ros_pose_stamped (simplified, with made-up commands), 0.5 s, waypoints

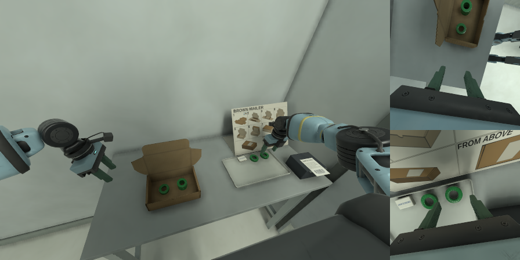R 545 -578 64, 9 0 -100, -1 -100 0, 69. L 494 212 205, 0 -26 -97, -100 1 0, 46. Base. Head -15 37. Camera 134 -22 627, 77 -20 -61, -25 -97 0
right_pose: {position: {x: 0.5450, y: -0.5776, z: 0.0642}, orientation: {x: 0.999, y: -0.005, z: 0.046, w: 0.002}}
right_gripper: {position: 0.0688}
left_pose: {position: {x: 0.4940, y: 0.2121, z: 0.2055}, orientation: {x: 0.699, y: -0.703, z: 0.092, w: 0.093}}
left_gripper: {position: 0.0456}
base: {forward: 0.0000, left: 0.0000, turn_left: 0.000}
head: {pan: -0.255, tilt: 0.653}

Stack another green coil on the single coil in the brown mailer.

right_pose: {position: {x: 0.5544, y: -0.5753, z: 0.0512}, orientation: {x: 0.999, y: -0.004, z: 0.046, w: 0.004}}
left_pose: {position: {x: 0.4936, y: 0.2126, z: 0.2055}, orientation: {x: 0.699, y: -0.703, z: 0.092, w: 0.093}}
base: {forward: -0.0002, left: 0.0000, turn_left: 0.000}
head: {pan: -0.254, tilt: 0.653}
